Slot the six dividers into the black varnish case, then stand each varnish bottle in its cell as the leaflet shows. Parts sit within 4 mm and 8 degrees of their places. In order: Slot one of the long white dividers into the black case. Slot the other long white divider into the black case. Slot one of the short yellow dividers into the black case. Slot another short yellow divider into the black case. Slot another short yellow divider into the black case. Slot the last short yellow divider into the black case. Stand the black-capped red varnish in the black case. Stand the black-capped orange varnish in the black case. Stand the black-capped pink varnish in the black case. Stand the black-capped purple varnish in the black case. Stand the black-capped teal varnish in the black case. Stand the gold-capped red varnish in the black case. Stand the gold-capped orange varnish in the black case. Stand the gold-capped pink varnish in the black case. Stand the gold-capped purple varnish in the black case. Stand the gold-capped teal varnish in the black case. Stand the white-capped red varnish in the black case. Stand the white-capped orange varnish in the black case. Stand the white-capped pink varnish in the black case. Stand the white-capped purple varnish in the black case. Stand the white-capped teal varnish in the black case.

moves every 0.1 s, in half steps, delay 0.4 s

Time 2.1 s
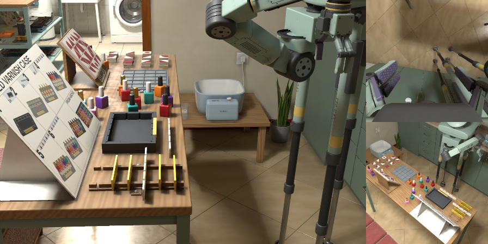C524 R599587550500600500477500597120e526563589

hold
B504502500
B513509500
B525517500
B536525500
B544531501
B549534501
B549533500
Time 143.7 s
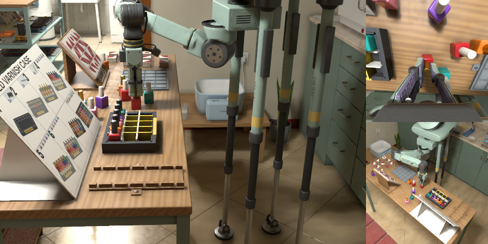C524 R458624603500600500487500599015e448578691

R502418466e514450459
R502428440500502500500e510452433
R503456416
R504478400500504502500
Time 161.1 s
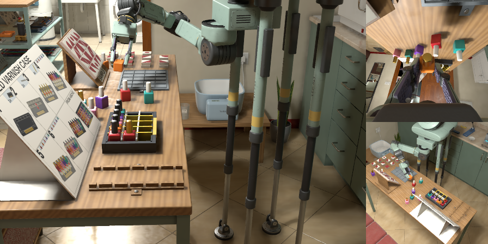C524 R442608632490569428599513499032e489599750

R511500475520484529500
R511502475520482527500
R511500475520482527500
R511500475522482527500
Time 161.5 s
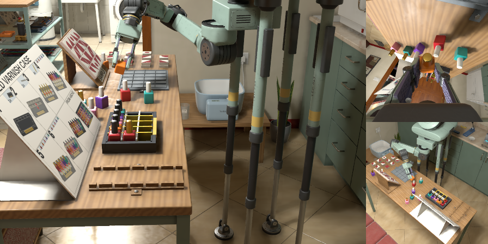C524 R444608627483575436594532513032e486591746

R511500477522482525500
R511502477521482523500
R511502475521482523500e473466460
R511500475524482525500e461482456
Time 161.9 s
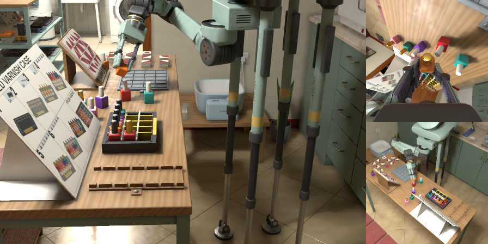C524 R446609621475579444583548530032e482582741

R511500475523480523500e453494451
R511500475525480522500e453492447
R511500475525482521500e454488443
R511500475525482521500e456490441
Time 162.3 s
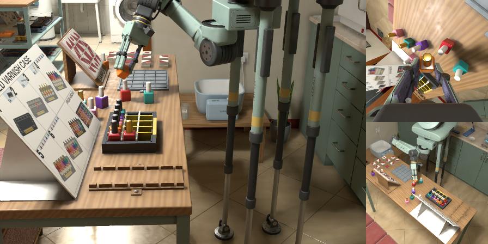C524 R449609616468582453568554549032e477572734

R511500475525480521500e458492436
R511500475525480521500e460494434
R511500475527480518500e462492430
R511500475527482518500e466492428
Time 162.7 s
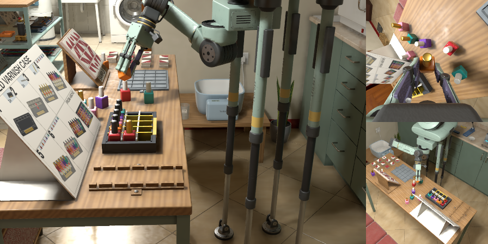C524 R451609611460584463551554567032e468571723

R513500475527482518500e469494426
R513500475527482516500e476492427
R511500475529480514500e488480429
R511500475529482514500e498468434
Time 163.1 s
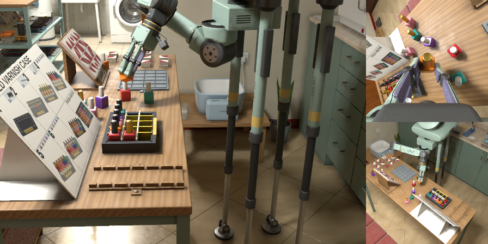C524 R453609606452584473533545583032e459569709

R511500475529482516500e494478430
R511500475529482514500e488494429
R511510477529482512500e494494434
R509518481525486511500
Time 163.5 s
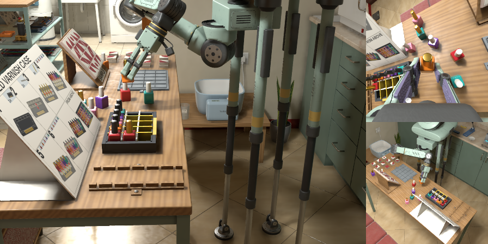C524 R455609601445582483516530594032e454567694

R507532486518490507500
R505546490512492503500
R502552496504496502500
R500550500
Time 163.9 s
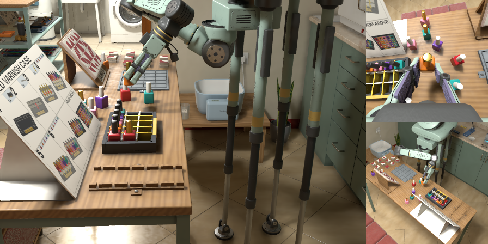C524 R458610595438578493501510600032e453564680

R502546500
R502544500
R500538500
R500534500
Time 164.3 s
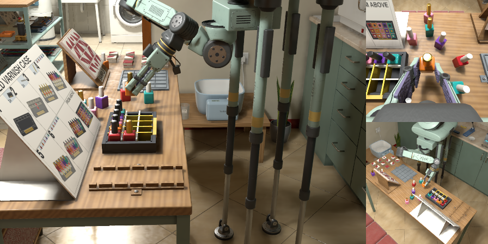C524 R459619593436576497495500600032e452563673

R500522500
R502510500
hold
R500500500
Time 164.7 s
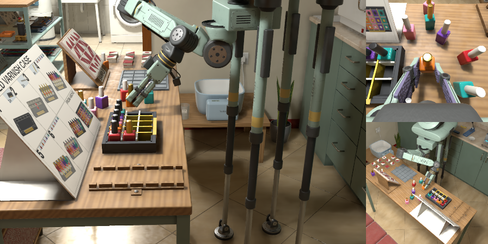C524 R459628593436576497495500600032e451566671

hold
hold
R500504500
R500510500
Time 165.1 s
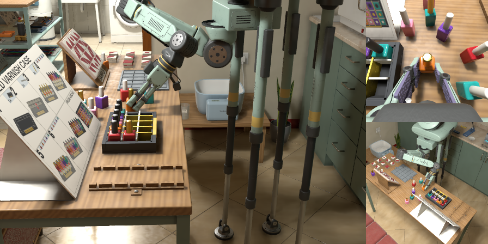C524 R459631593436577497495500600032e450567670

R500512500
hold
R500504500
R500502500502500500515
hold
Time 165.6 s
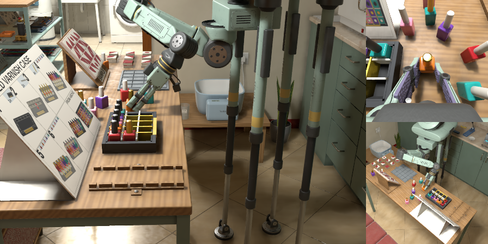C524 R459632593436577497495500600032e450568670

hold
hold
hold
hold
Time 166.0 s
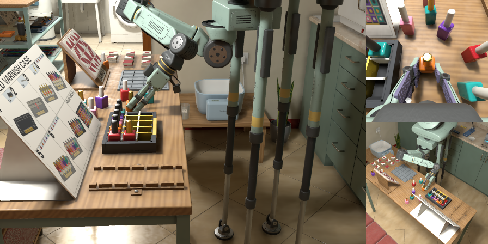C524 R459633593436577497495500600033e450568669

hold
R500494500500500494500
R498486500499500488500
R496476500501500480500
R496468500501500476500
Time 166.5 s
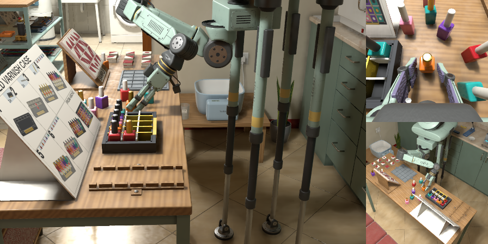C524 R459633593436577497495500600047e450568669

R496466500500500474500e492520529
R496468500502500472500
R494468498502500472500
R494468498502500472500
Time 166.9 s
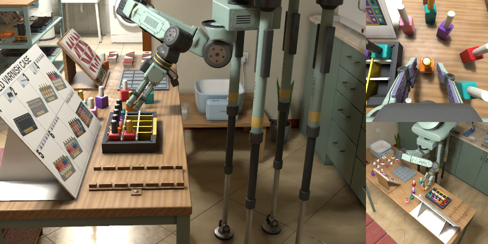C524 R458629593444583497495500600047e449569673

R496472500500500474500
R496476500500500472480
R494480500502500474500
R494482500502500472500
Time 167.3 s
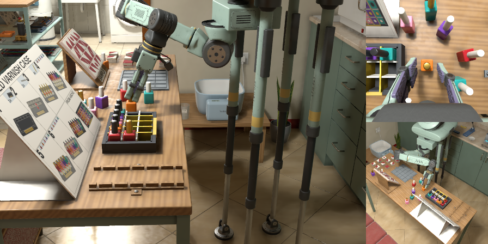C524 R457622593462593498495500600047e448573678

R496484500502500474500
R496486500503500476500
R498490498501500480500e498504498
R498492498501500486500e502494502
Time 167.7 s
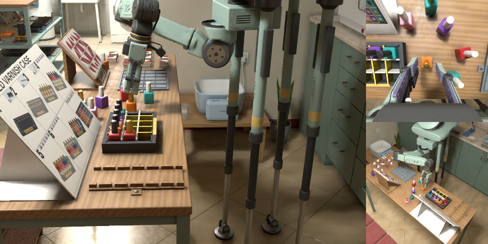C524 R456617593482598499495500600037e447576680

hold
hold
hold
R500512500500502500500
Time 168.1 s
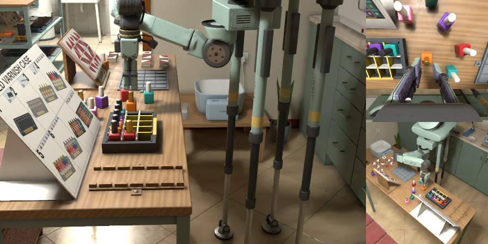C524 R456614593499600500495500600027e446579679

R500526500
R500536500
R500536500
R500532500
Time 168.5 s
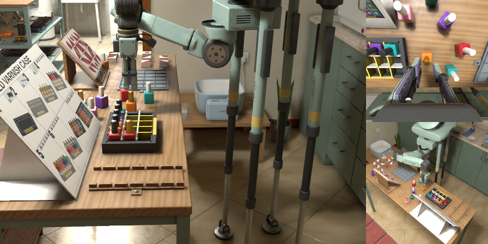C524 R455614593500600501495499600027e446578679

R500526500
R500514500
R500506500
hold
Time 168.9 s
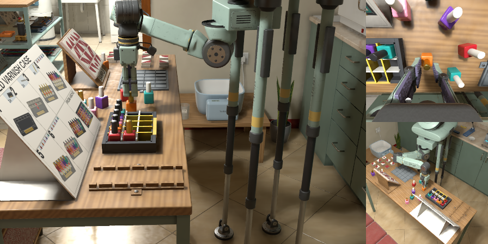C524 R455621593500600501495499600027e445581680

hold
R500500500500500500480
hold
hold
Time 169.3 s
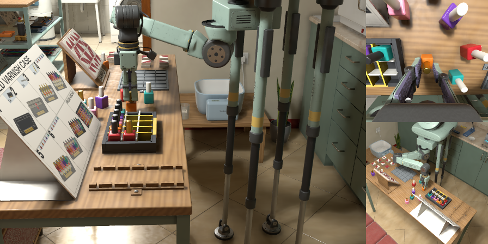C524 R455624593500600501495499600027e445583680

hold
hold
hold
hold
hold
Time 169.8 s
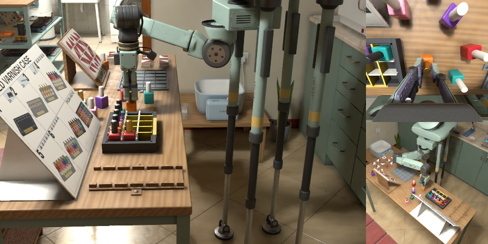C524 R455624593500600501495499600016e445583680

R500498500
R500480500
R500458498
R502432492
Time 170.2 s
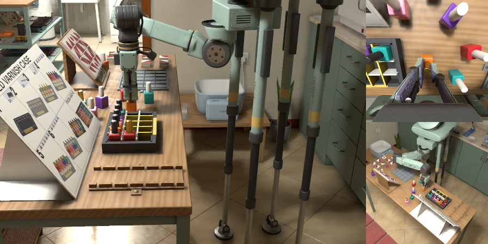C524 R455624593500600501495499600015e444583680

R501416482
R503416456
R508430427
R510454403
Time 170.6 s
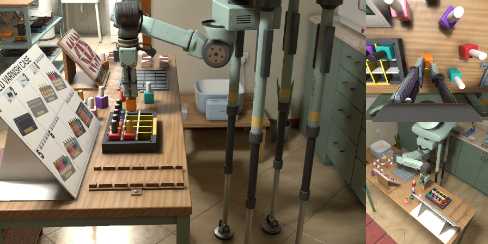C524 R455620593500600500495500600015e445581680

R510478395
R509488389
R511492387
R511494389
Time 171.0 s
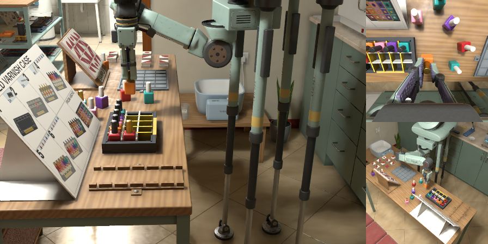C524 R456603584501600501495499600015e448572668

R512494393
R510494401
R507498419
R503508446
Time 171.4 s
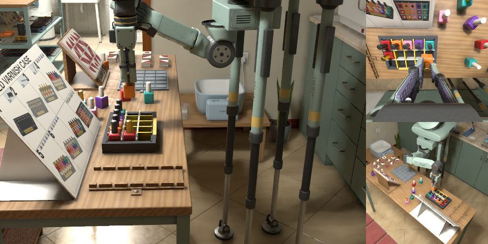C524 R458599561501600501495499600015e453569645

R500520470
R497522488
R500514498
R500508500
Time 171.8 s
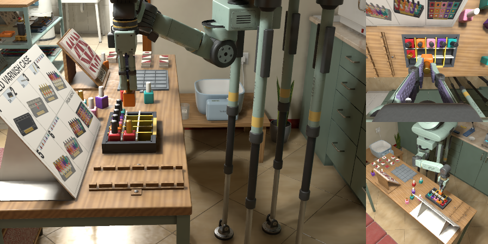C524 R461597541501600501495499600015e463569625

R500504500
hold
hold
hold
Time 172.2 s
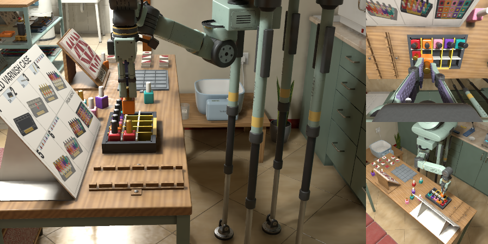C524 R461601537500600501495499600015e464571622

R500516502498498500500
R502534502498496500500
R500550502
R500554500
R500544500
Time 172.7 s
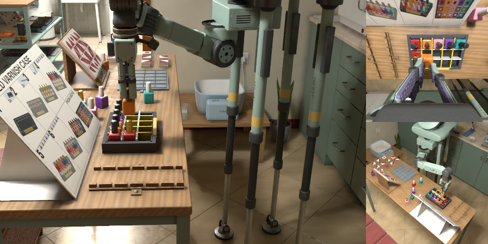C524 R461601537500600500495500600015e464571622

R500534500
R500528500
R500532500
R500532500
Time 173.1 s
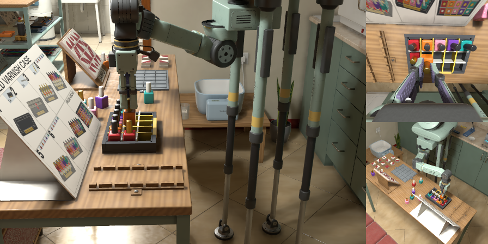C524 R461610538500600500494500600015e460575624

R500526502
R500514500
hold
hold
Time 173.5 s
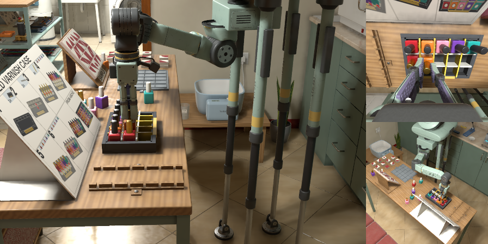C524 R461618537500600500494500600015e458578625

R500502500500498500512
hold
hold
hold
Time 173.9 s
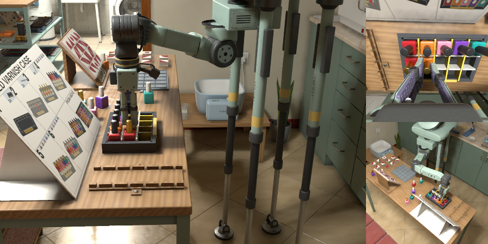C524 R461621538500600500494500600015e457580626

R500490500
R500472500
R498454502500502500500
R494446506
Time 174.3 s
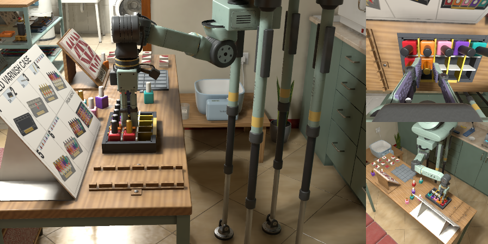C524 R461621538500600500493500600027e457580626

R483452521500506500500
R466474542500512500500
R450492561500518500500
R436500574500522500500
